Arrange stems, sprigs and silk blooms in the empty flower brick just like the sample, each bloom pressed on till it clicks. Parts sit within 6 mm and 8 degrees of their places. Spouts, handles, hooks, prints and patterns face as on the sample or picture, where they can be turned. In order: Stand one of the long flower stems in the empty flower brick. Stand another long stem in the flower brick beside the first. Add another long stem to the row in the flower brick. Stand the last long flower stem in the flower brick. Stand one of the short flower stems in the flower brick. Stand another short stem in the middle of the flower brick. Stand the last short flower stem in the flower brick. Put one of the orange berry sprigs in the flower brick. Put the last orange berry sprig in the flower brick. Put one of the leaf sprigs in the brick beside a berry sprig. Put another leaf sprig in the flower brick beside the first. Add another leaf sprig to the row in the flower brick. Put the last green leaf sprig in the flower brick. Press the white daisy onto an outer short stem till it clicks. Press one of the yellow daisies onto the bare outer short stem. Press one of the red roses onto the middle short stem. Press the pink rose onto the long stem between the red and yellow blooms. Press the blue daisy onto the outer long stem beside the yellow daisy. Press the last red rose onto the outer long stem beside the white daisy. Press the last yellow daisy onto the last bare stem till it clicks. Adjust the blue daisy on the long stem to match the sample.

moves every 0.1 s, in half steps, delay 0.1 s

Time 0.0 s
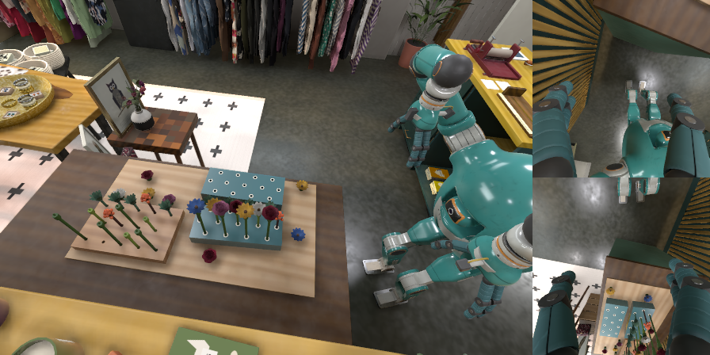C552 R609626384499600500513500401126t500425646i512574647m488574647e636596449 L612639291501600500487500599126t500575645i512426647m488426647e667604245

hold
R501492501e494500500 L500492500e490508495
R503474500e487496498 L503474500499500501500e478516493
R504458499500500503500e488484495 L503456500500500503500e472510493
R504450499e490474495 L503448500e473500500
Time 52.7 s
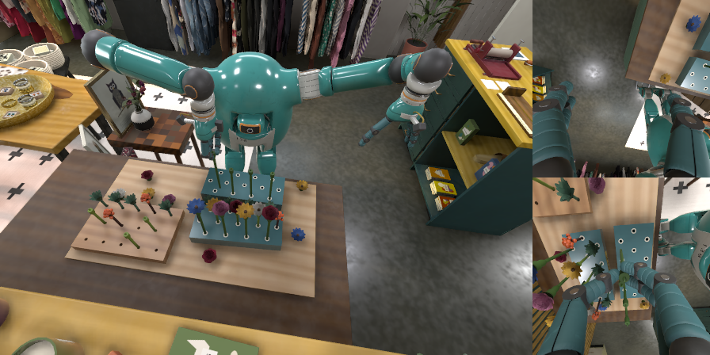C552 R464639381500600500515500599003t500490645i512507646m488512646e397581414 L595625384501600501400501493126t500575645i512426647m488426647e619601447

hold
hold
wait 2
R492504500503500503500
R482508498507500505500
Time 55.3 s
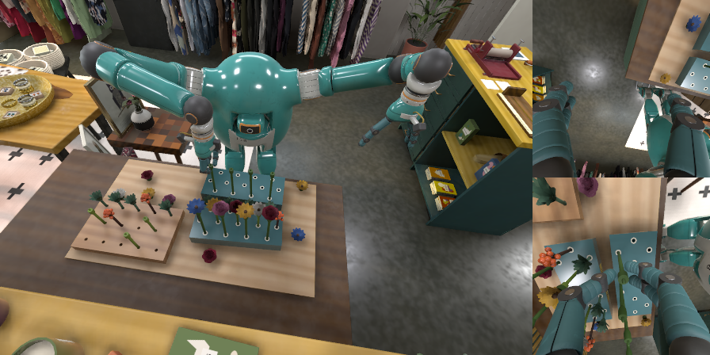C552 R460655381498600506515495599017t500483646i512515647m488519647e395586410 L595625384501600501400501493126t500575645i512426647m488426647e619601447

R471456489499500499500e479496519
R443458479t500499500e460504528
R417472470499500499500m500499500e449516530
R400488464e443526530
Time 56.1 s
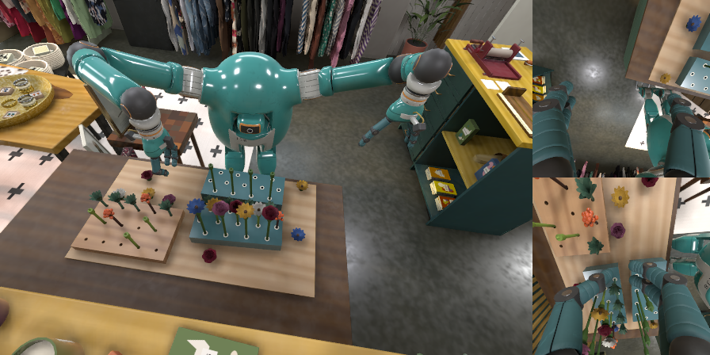C552 R428645370499600504516496599021t500480646i512518647m488518647e379591421 L595625384500600501400501493126t500575645i512426647m488426647e619601447

R397518461
R397518461496500501500
R397520461e482516513
R397520461
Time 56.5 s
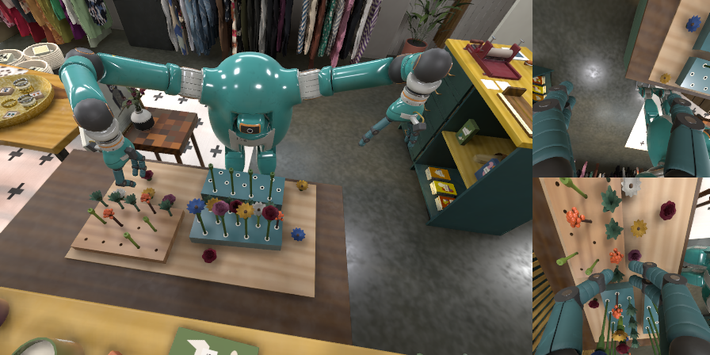C552 R406649361500600502516498599021t500480646i512518647m488518647e371598426 L595625384500600501400501493126t500575645i512426647m488426647e619601447

R399520459497500500500
R400522461
R404522462496500501500
R417522467
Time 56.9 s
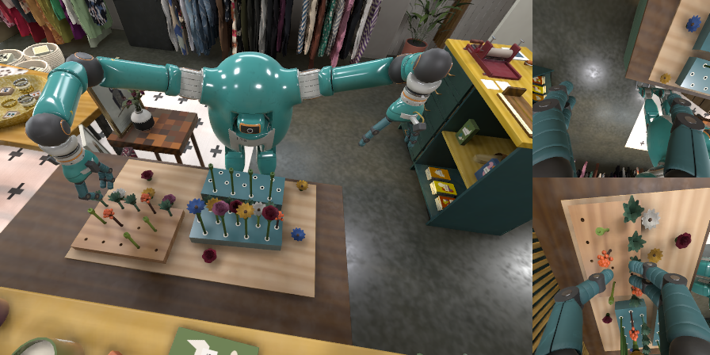C552 R386653354500600501516499599021t500480646i512518647m488518647e369602426 L595625384500600501400501493126t500575645i512426647m488426647e619600447

R440520478
R465516485
R486508494
hold
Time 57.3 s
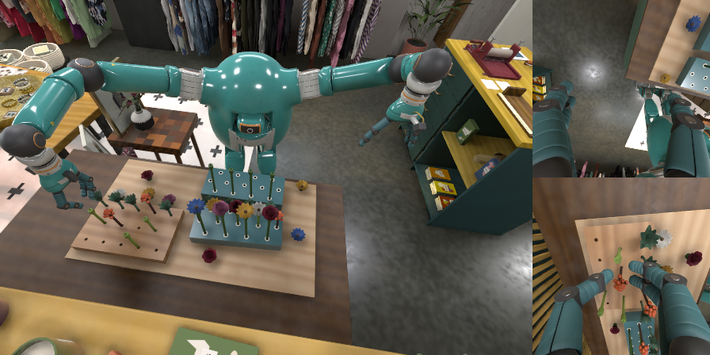C552 R372657348500600500516500599021t500480646i512518647m488518647e370604423 L595625384501600501400501493126t500575645i512426647m488426647e619600447

R500500500
hold
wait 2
R497514494
R494530487
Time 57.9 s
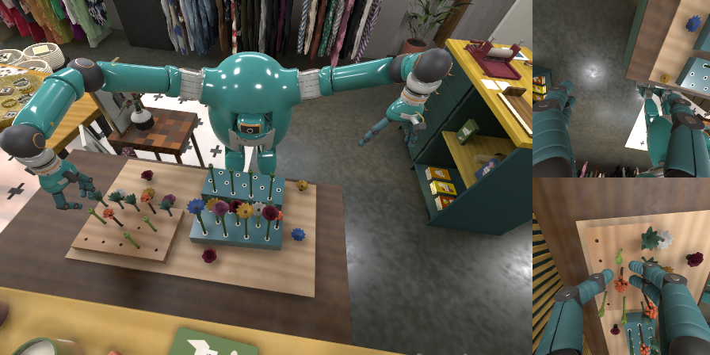C552 R372657348500600500516500599021t500480646i512518647m488518647e370604423 L595625384501600501400501493126t500575645i512426647m488426647e619600447

R495548488e505506488
R497556494t500505500i500496500m500495500
R499546499t500506500i500495500m500494500
R500532500i500495500m500494500
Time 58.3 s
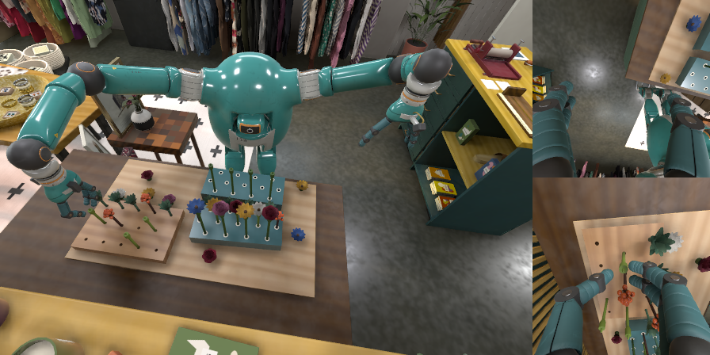C552 R371667346500600500515500599019t500481646i512518647m488518647e370606421 L595625384501600501400501493126t500575645i512426647m488426647e619601447

R500516500t500506500i500495500m500494500
Rt500506500i500495500m500494500
R500500500t500506500i500495500m500494500
Rt500502499i500498499m500497499
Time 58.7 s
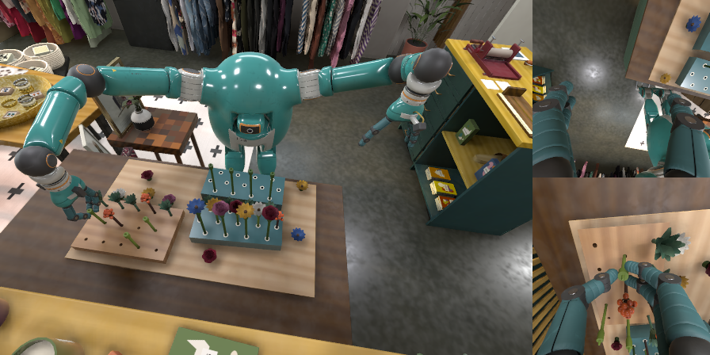C552 R371671346500600500515500599007t500488646i512512647m488511647e370607421 L595625384501600501400501493126t500575645i512426647m488426647e619601447

Rt500505497i500495497m500496497
Rt500508495i500493496m500494496
Rt500509495i500493497m500494497
Rt500509496
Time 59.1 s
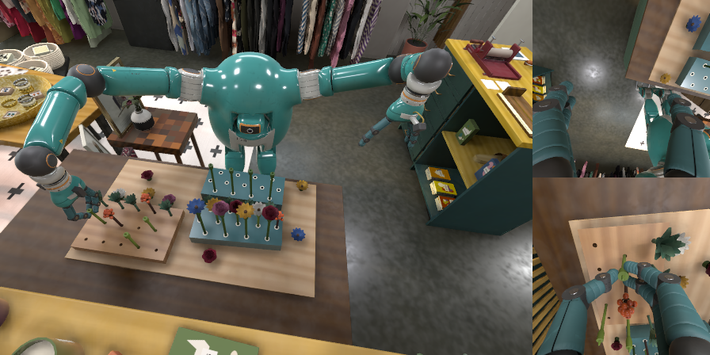C552 R371671346500600500515500599004t500489645i512511646m488509646e370607421 L595625384501600501400501493126t500575645i512426647m488426647e619601447

R500496500
R500480500t500508497
R500460500
R500438500
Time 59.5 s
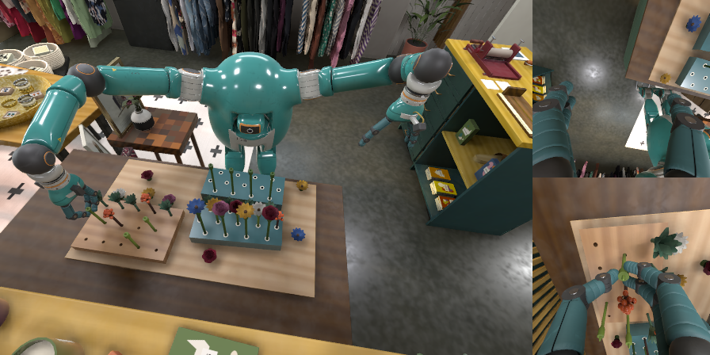C552 R371669346500600500516500599004t500489645i512511646m488509646e370607421 L595625384501600501400501493126t500575645i512426647m488426647e619601447

R504420502
R512406508
R522400515
R534404529e508464515
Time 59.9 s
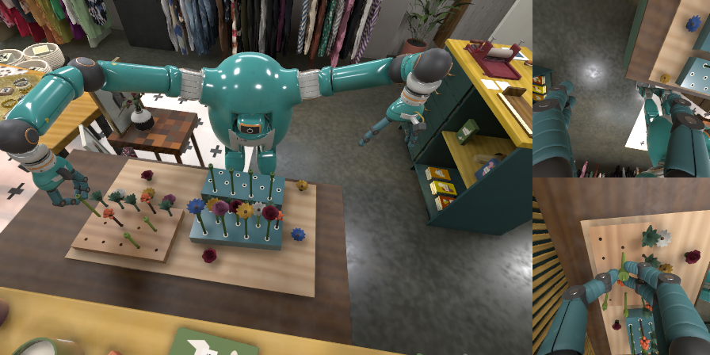C552 R372653347500600499516501599003t500489645i512511646m488509646e371603421 L595625384501600501400501493126t500575645i512426647m488426647e619601447

R548412538
R560428548
R571446555
R579460561
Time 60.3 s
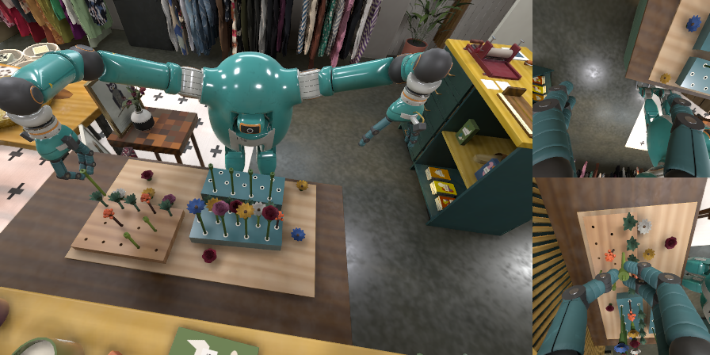C552 R382633355500600499516501599003t500489645i512511646m488509646e372597426 L596625384500600501400501493126t500575645i512426647m488426647e619600447

R586474563
R589488563
R590496561
R592504557e504486510
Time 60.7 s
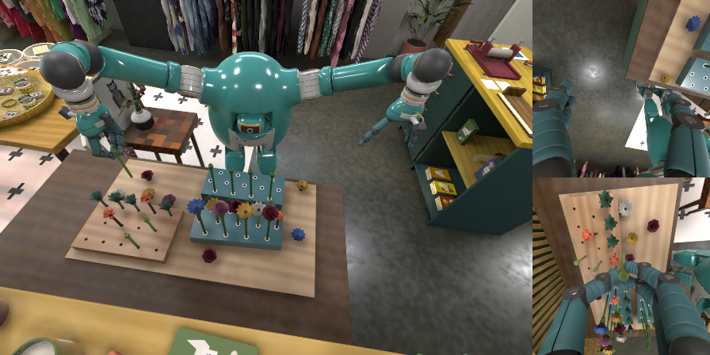C552 R400627369499600499516501599003t500489645i512511646m488509646e369595432 L595625384501600501400501493126t500575645i512426647m488426647e619601447

R595512552e509488498
R599518548e514490485
R598524543
R600526536
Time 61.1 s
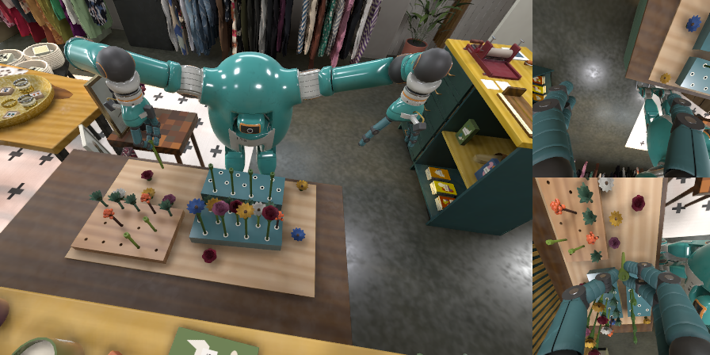C552 R423630382499600499516501599003t500489645i512511646m488509646e371593432 L595625384501600501400501493126t500575645i512426647m488426647e619601447

R602528529
R604528522
R604530517
R604528511501500499500
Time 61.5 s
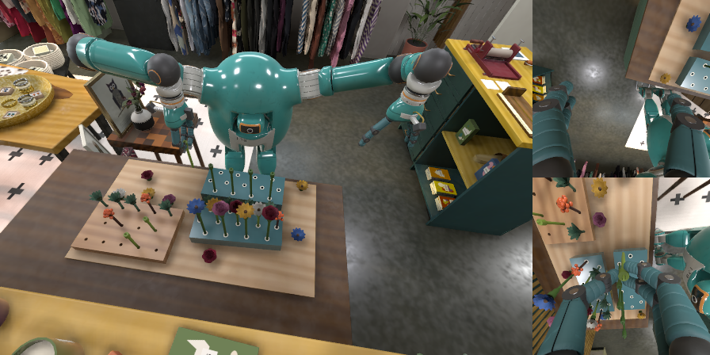C552 R443635387499600499515501599003t500489645i512511646m488509646e379588424 L595625384501600501400501493126t500575645i512426647m488426647e619600447

R605524505
R606520501
R608516497
R608516494
